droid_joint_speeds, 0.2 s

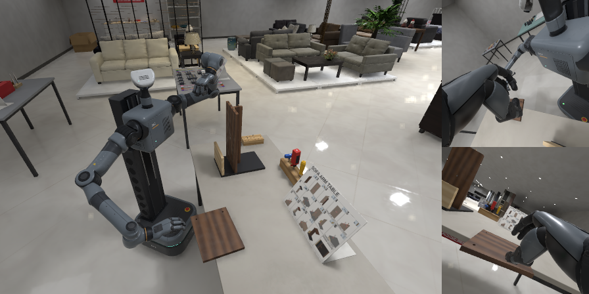R joints -14 70 1 83 158 -58 -89, 474 -423 847, 37 57 -74, 61 45 65, 41, tips 17 18 124, 26 76 125, 6 76 124, -15 76 121. L joints 72 71 -6 113 146 -100 -18, 347 135 1309, -3 -11 -99, 25 96 -11, 7, tips 17 -30 108, 25 -63 109, 6 -44 75, -13 -40 67. Torso joints 631. Base. Camera 964 -985 1799, -34 76 -56, 92 40 -1

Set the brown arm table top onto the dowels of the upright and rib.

[0.16, -0.73, 0.39, -0.39, -0.18, -0.57, -0.23, 0.57, 0.000, 0.000, 0.000, 0.000, 0.000, 0.000, 0.000, 0.000, 0.000, 0.000, 0.000, 0.000, 0.01, 0.00, 0.00, -0.01, 0.00, -0.01, 0.00, 0.92, 0.000, 0.000, 0.000, 0.000, 0.000, 0.000, 0.000, 0.000, 0.000, 0.000, 0.000, 0.000, -0.003, 0.000, 0.000, 0.00]
